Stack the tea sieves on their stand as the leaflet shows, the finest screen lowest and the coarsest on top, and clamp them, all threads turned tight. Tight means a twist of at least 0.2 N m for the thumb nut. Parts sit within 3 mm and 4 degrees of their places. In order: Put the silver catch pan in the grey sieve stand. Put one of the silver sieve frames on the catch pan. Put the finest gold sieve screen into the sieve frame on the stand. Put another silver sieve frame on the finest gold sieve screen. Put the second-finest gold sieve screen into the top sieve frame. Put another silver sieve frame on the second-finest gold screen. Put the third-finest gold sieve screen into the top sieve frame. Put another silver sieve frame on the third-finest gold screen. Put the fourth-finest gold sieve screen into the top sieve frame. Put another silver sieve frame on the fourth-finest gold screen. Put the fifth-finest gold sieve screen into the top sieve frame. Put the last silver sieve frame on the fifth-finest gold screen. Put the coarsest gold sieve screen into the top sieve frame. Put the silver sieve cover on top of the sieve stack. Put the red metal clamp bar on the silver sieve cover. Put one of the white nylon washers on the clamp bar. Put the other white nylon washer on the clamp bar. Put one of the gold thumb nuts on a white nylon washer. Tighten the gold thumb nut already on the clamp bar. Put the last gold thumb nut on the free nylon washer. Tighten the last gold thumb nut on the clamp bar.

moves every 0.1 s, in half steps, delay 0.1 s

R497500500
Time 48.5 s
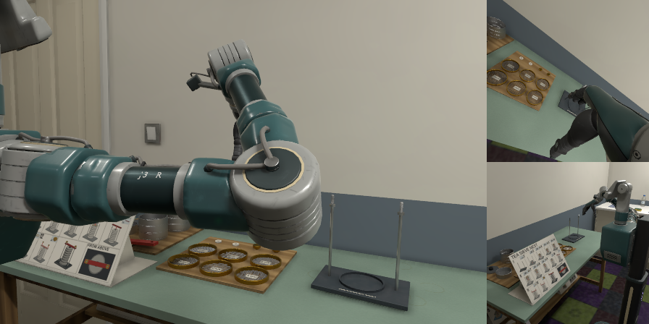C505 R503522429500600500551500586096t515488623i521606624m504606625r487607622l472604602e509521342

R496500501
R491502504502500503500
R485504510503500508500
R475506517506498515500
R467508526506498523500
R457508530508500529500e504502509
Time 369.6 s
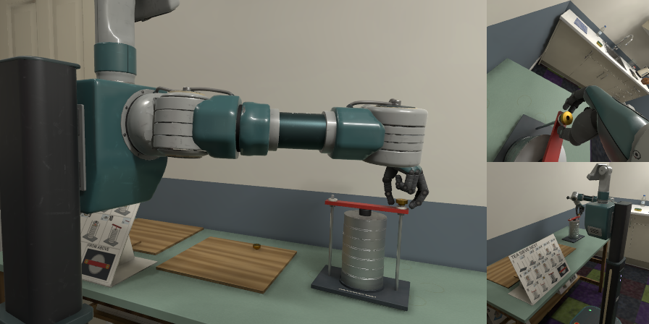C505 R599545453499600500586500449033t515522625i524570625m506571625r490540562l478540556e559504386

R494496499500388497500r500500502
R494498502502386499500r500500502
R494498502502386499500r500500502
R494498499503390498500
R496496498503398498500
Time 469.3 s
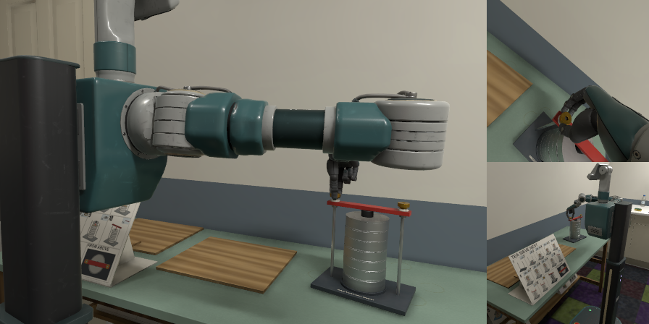C505 R562545472499600499553501585019t514528624i524562625m506561625r490541557l478541552e556503369

R497500502500610500500
R500502503500612500500t504515496m500493497r500501499
R500502503498614501500
R498502501498616501500e504500609
R497502502499592498500t502508498i499497499m500497499e500488587
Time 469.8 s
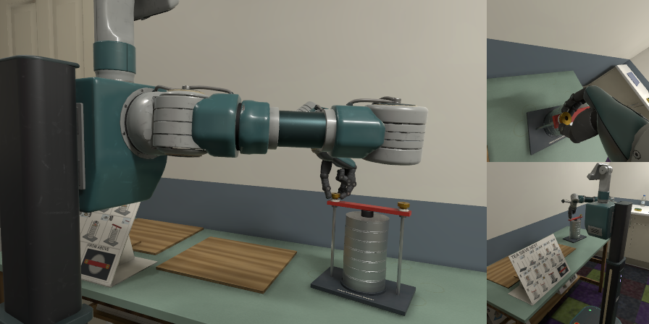C505 R563545472498600500600502500019t515528625i524561625m506561625r490542556l478541551e559503391

R497502502498550497500t499500500i500500501m500500501
R498502501499518498500t500499500i500501500m500501500
R498502501t501499500i500502500m500501500
Rt501498500m500502500
Rt501498500i500503500m500503500
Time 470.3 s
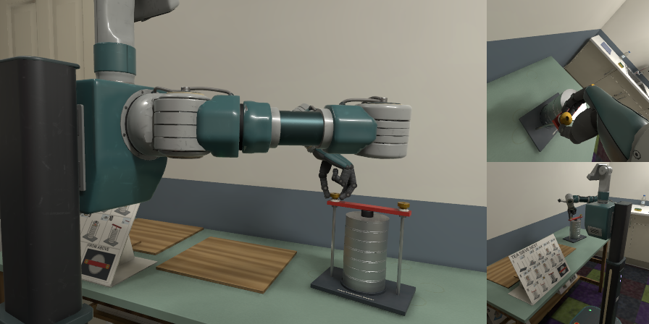C505 R563545472500600500598500478024t514525625i524564626m506564625r490542556l478541551e559502397

Rt501495500i500507500m500508500r500499504l500499501
Rt501497500l500498505
Rt501499500m500504500r500497504
Rr500499505
R497500500500474500500t500501500l501500502e502492476
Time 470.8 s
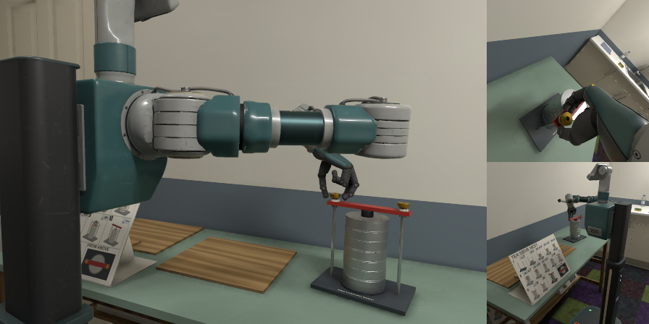C505 R563545472500600500598500478034t515522625i524571626m506571625r490539562l478539556e559502397

R497500502502430499500r500501503
R496500501502400499500r500500502l500500502
R494500499502388499500r500500502l500500502
R494498499503386498500
R495498496503388498500e486496408
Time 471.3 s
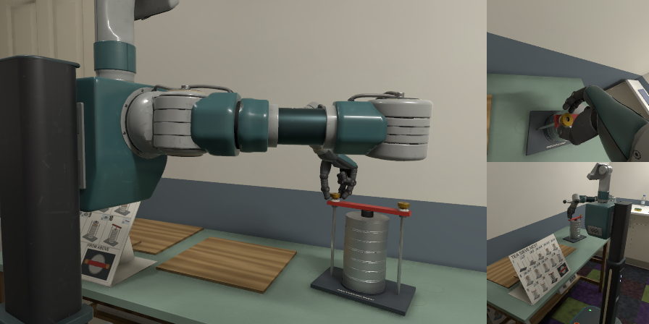C505 R562546473499600499582501558033t515522625i524571626m506571625r490540566l478539559e558501376

R496498498503394498500
R497496500503402498500
R497498500504408499500t500504500i500497500m500498500
R497498500504410499500t500506500i500494500m500495500
R499500498502412499500t500506500i500494500m500495500
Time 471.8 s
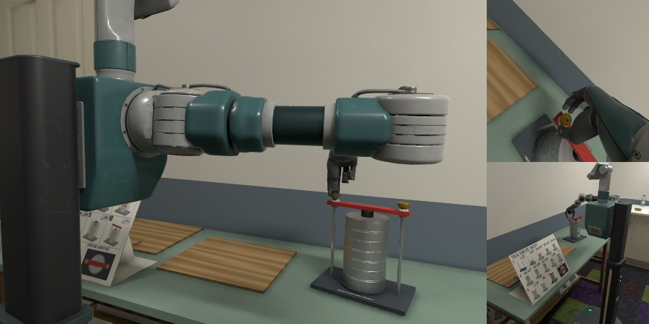C505 R561545472500600499514501599030t515524625i524569626m506570625r490540566l478539559e556501367

R499500498502410499500t500500499i500494500m500495500
R497500500502404499500i500494500m500495500
R497502500500398500500i500494500m500495500e513506565
R496502498500392500500i500498499m500495500
R496500498500398500500m500497500
